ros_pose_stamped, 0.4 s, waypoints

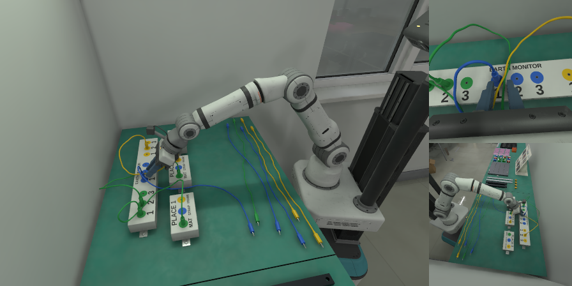R 768 251 873, 64 18 -75, 28 -96 0, 22. Base. Camera 471 822 1424, 9 -81 -59, -99 -10 -1
pose: {position: {x: 0.7681, y: 0.2508, z: 0.8727}, orientation: {x: -0.926, y: -0.131, z: -0.352, w: 0.050}}
gripper: {position: 0.0218}
base: {forward: 0.0000, left: 0.0000, turn_left: 0.000}

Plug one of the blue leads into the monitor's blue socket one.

pose: {position: {x: 0.7794, y: 0.2619, z: 0.8711}, orientation: {x: -0.925, y: -0.131, z: -0.352, w: 0.049}}
gripper: {position: 0.0216}
